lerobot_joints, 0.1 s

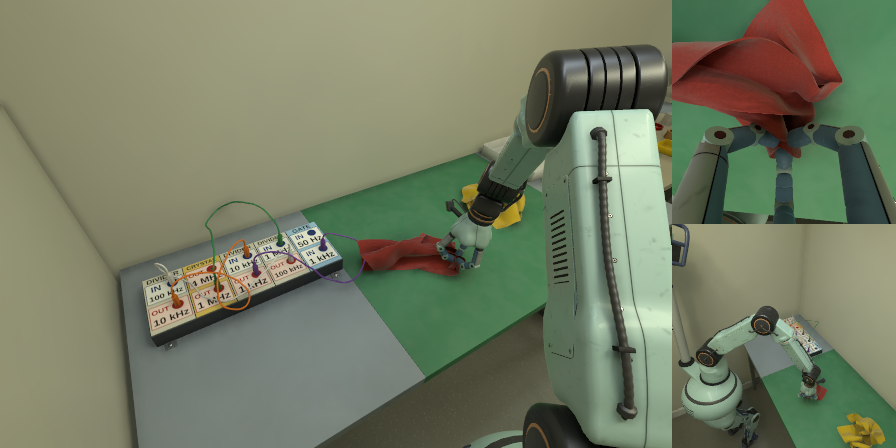R joints 65 42 99 25 39 65, 224 -457 25, 12 7 -99, -86 -49 -14, 5, tips 0 -11 132, 11 6 131, -7 4 130. Torso joints 273. Base. Camera 136 206 671, 43 -62 -66, -81 -58 1
{"j1.pos": 65.0, "j2.pos": 42.0, "j3.pos": 99.4, "j4.pos": 24.9, "j5.pos": 38.6, "j6.pos": 65.2, "grip.pos": 3, "thumb_x.pos": 0.0, "thumb_y.pos": -11.1, "thumb_z.pos": 132.0, "index_x.pos": 10.6, "index_y.pos": 5.5, "index_z.pos": 130.6, "middle_x.pos": -6.7, "middle_y.pos": 4.2, "middle_z.pos": 130.2, "t1.pos": 273.2, "forward.pos": 0.0, "left.pos": 0.0, "turn_left.pos": 0.0}

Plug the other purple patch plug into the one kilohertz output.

{"j1.pos": 65.3, "j2.pos": 42.5, "j3.pos": 99.2, "j4.pos": 25.0, "j5.pos": 38.5, "j6.pos": 64.8, "grip.pos": 0, "thumb_x.pos": 0.0, "thumb_y.pos": 1.9, "thumb_z.pos": 121.9, "index_x.pos": -5.3, "index_y.pos": -3.0, "index_z.pos": 117.9, "middle_x.pos": 9.2, "middle_y.pos": -5.5, "middle_z.pos": 117.5, "t1.pos": 273.2, "forward.pos": 0.1, "left.pos": -0.1, "turn_left.pos": 0.0}
